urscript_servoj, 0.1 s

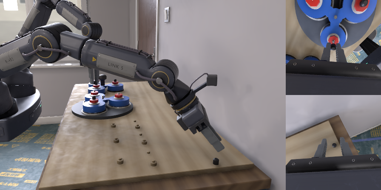R joints 25 62 -7 32 -5 37 -10, 743 -553 78, 61 -21 -77, -33 -94 0, 35. L joints -27 36 5 96 -23 61 -15, 431 17 129, 0 0 -100, -87 -49 0, 14. Torso joints 518. Base. Camera 448 -1061 358, 18 95 -27, 98 -19 0
servoj([0.4309, 1.0871, -0.1266, 0.5619, -0.0833, 0.6423, -0.1783]) # right
rq_move(174) # right
servoj([-0.4746, 0.6291, 0.0841, 1.6822, -0.4002, 1.0585, -0.2702]) # left
rq_move(223) # left
set_torso([0.518])
set_base([0.000, 0.000, 0.0000])

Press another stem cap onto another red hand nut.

servoj([-0.4733, 0.6325, 0.0825, 1.6899, -0.4029, 1.0473, -0.2682]) # left
rq_move(255) # left
set_base([0.000, 0.000, 0.0001])
